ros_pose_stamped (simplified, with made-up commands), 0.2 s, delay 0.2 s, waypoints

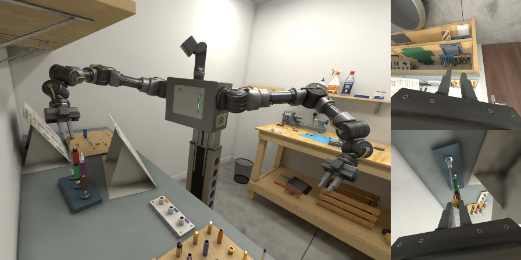R 668 -168 1075, 8 61 -79, -99 12 0, 15. L 94 702 975, 59 -32 -74, 54 84 7, 22. Base. Camera 917 616 1341, -79 -55 -28, -59 80 9
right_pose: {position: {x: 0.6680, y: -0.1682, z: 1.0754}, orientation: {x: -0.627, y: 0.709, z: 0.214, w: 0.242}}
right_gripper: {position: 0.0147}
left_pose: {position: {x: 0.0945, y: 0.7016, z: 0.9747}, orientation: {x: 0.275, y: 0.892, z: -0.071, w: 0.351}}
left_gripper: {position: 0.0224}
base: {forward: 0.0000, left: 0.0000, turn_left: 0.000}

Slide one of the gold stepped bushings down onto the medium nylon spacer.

right_pose: {position: {x: 0.6680, y: -0.1681, z: 1.0402}, orientation: {x: -0.627, y: 0.709, z: 0.213, w: 0.243}}
right_gripper: {position: 0.0094}
left_pose: {position: {x: 0.0941, y: 0.7018, z: 0.9748}, orientation: {x: 0.275, y: 0.892, z: -0.071, w: 0.351}}
base: {forward: -0.0001, left: 0.0000, turn_left: 0.001}
